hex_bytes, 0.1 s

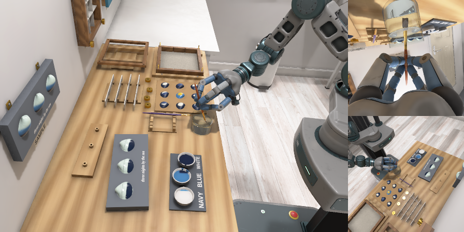R 135 550 733, -78 30 -56, 11 -80 -59, 13, tips 0 -15 157, 15 0 157, 0 17 157, -15 0 157. Base. Camera 670, 5 64 76, 100 -8 0

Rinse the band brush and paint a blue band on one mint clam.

7FD82586C800800800FFF800800800800800800800800800800800800800800800
